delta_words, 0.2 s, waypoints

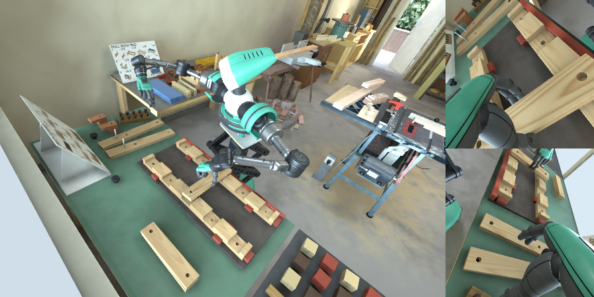R -332 682 1143, 0 100 -1, 53 -1 -85, 93, tips 15 -7 124, 24 101 126, 6 101 125, -10 40 66, -21 39 60. L 55 768 657, 9 99 -10, 72 -13 -68, 51, tips 15 -12 124, 24 -78 126, 6 -78 125, -10 -43 56, -22 -42 51. Base. Camera 849, 11 65 75, 99 -16 0

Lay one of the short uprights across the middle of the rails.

R right 0 tipaway 0 close 1t500500500i500499500m500500500r500500499l500500500 L left 4 down 12 near 3 ccw 1 close 16t502475496i499513498m500511497r500500500l501501500 B500500500
